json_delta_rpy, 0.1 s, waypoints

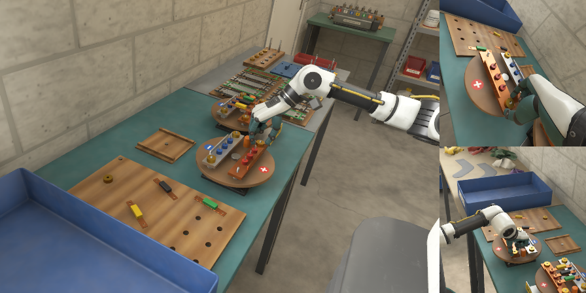R 440 -425 84, 1 1 -100, 79 61 2, 17, tips 15 24 125, 15 69 125, 6 43 74, -10 40 66, -22 40 59. Base. Camera 226 374 598, 33 -76 -56, -88 -46 12

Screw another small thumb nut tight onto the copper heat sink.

{"arm": {"position": {"x": 0.3, "y": -0.4, "z": 0.5}, "grip": 0.11, "thumb": {"thumb_x": 0.0, "thumb_y": 6.0, "thumb_z": 0.0}, "index": {"index_x": 0.0, "index_y": -5.0, "index_z": 0.0}, "middle": {"middle_x": -0.2, "middle_y": 0.1, "middle_z": 0.2}, "ring": {"ring_x": 0.0, "ring_y": 0.0, "ring_z": -0.4}, "little": {"little_x": 0.2, "little_y": 0.0, "little_z": 0.1}}, "base": {"forward": -0.1, "left": -0.2, "turn_left": 0.0}}
